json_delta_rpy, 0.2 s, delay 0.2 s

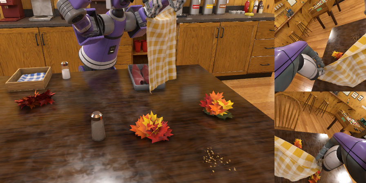R 595 -196 1166, 4 2 -100, 96 27 5, 0, tips 15 47 121, 22 55 124, 4 56 124, -13 53 122. L 537 8 1170, 5 1 -100, -99 -12 -5, 0, tips 16 -44 122, 22 -58 126, 4 -55 124, -12 -52 122. Base. Camera 1199 -807 1258, -67 60 -44, 67 75 0

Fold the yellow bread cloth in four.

{}
